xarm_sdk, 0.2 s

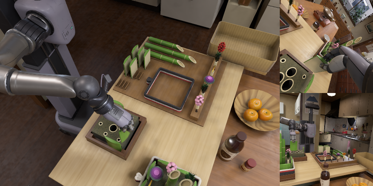R 546 -360 203, 0 1 -100, 99 -17 0, 7, tips 11 29 104, 19 49 105, 5 49 105, -9 36 47. Base. Camera 720 -624 851, -22 52 -83, 94 33 -4
arm.set_servo_cartesian([545.7, -360.3, 203.5, -179.9, -0.4, 80.2])
arm.set_gripper_position(69)
arm.move_thumb(11.5, 29.5, 103.7)
arm.move_index(18.6, 48.7, 104.6)
arm.move_middle(4.8, 48.6, 104.6)
arm.move_ring(-8.7, 35.7, 47.2)
base.move(0.0, 0.0, 0.0)

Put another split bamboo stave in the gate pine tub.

arm.set_servo_cartesian([546.7, -364.0, 172.4, -180.3, -0.2, 82.2])
arm.set_gripper_position(0)
arm.move_thumb(12.6, 41.7, 99.6)
arm.move_index(18.7, 42.5, 102.9)
arm.move_middle(4.6, 42.8, 102.1)
arm.move_ring(-8.7, 35.3, 48.0)
